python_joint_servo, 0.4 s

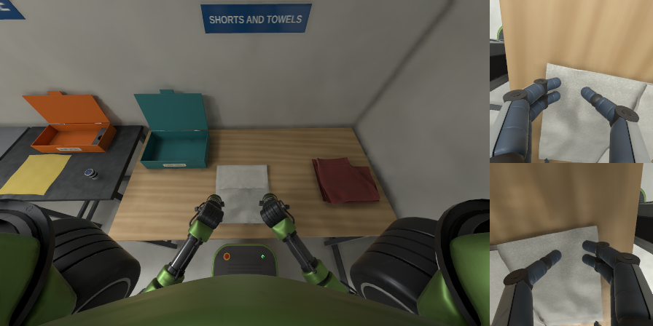R joints -34 -27 125 -26 -67 -137, 324 -108 39, 0 0 -100, -100 8 0, 31, tips 0 -24 145, 12 25 146, -12 23 146. L joints -30 -29 126 -26 -65 -138, 319 131 38, 1 0 -100, 99 12 1, 30, tips 0 23 144, 12 -24 146, -12 -24 146. Torso joints 662. Base. Head 0 58. Camera 99 0 854, 53 0 -85, 0 -100 0
right.servo_j([-0.600, -0.466, 2.174, -0.458, -1.168, -2.393])
right.gripper.move(0.031)
right.move_thumb(0.000, -0.024, 0.145)
right.move_index(0.012, 0.025, 0.146)
right.move_middle(-0.012, 0.023, 0.146)
left.servo_j([-0.529, -0.511, 2.198, -0.448, -1.133, -2.411])
left.gripper.move(0.030)
left.move_thumb(0.000, 0.023, 0.144)
left.move_index(0.012, -0.024, 0.146)
left.move_middle(-0.012, -0.024, 0.146)
torso.move(0.662)
base.move(0.000, 0.000, 0.000)
head.move(0.000, 1.013)

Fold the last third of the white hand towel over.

right.servo_j([-0.622, -0.511, 2.194, -0.474, -1.157, -2.360])
right.gripper.move(0.034)
right.move_thumb(0.000, -0.026, 0.145)
right.move_index(0.012, 0.024, 0.146)
right.move_middle(-0.012, 0.025, 0.147)
left.servo_j([-0.548, -0.556, 2.216, -0.463, -1.119, -2.380])
left.gripper.move(0.034)
left.move_thumb(0.000, 0.026, 0.145)
left.move_index(0.012, -0.025, 0.147)
left.move_middle(-0.012, -0.025, 0.147)
